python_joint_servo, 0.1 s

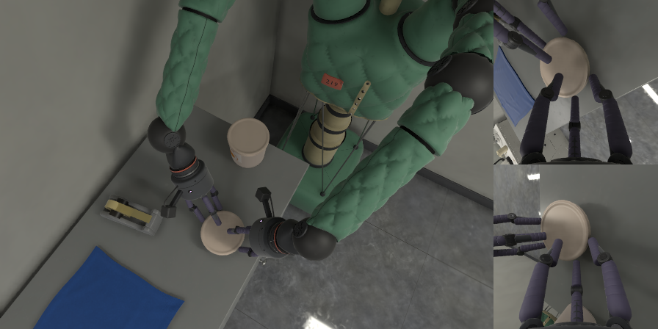R joints 9 51 21 54 20 43 119, 721 -134 51, 24 51 -83, 62 -73 -28, 47. L joints -5 71 2 52 18 47 63, 731 -44 50, 11 -55 -83, -92 24 -29, 47. Torso joints 363. Camera 862 38 824, -35 -20 -91, -50 86 1
right.servo_j([0.151, 0.891, 0.370, 0.950, 0.350, 0.747, 2.079])
right.gripper.move(0.047)
left.servo_j([-0.092, 1.245, 0.043, 0.907, 0.309, 0.827, 1.104])
left.gripper.move(0.047)
torso.move(0.363)

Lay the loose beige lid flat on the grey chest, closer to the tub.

right.servo_j([0.219, 0.810, 0.404, 1.020, 0.397, 0.740, 2.003])
right.gripper.move(0.044)
left.servo_j([-0.161, 1.267, 0.055, 0.901, 0.334, 0.825, 1.102])
left.gripper.move(0.044)
